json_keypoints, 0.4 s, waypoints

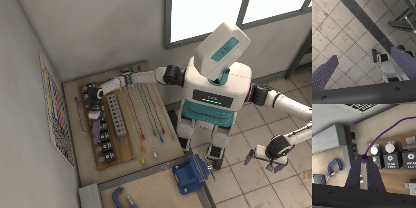R 449 -561 198, 60 10 -79, -77 -17 -61, 13. L 400 300 281, 0 0 -100, 0 -100 0, 128. Base. Camera 973 -24 1576, -50 -17 -85, -29 96 -2
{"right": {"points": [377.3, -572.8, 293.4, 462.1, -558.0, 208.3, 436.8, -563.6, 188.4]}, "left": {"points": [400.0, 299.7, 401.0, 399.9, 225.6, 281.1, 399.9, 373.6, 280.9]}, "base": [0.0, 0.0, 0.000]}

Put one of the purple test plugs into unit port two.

{"right": {"points": [307.7, -550.0, 292.8, 388.9, -539.3, 204.5, 376.9, -551.6, 194.2]}, "left": {"points": [399.8, 299.6, 401.0, 399.8, 225.6, 281.0, 399.8, 373.6, 281.0]}}
